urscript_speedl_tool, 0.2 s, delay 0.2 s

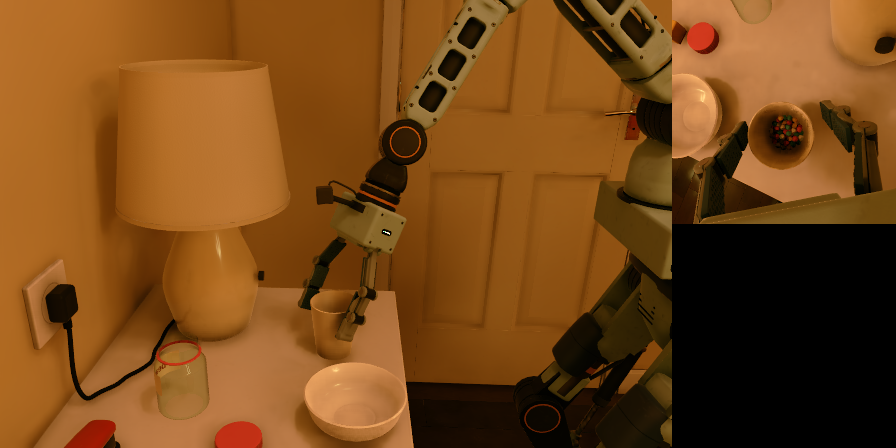R -9 431 750, -39 89 -25, -54 0 84, 98. Camera 1296, 0 35 93, 100 -1 0

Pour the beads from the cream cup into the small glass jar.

speedl(in_tool([0.000, 0.000, 0.000, 0.00, 0.00, 0.00]), a=5)
rq_move(151)
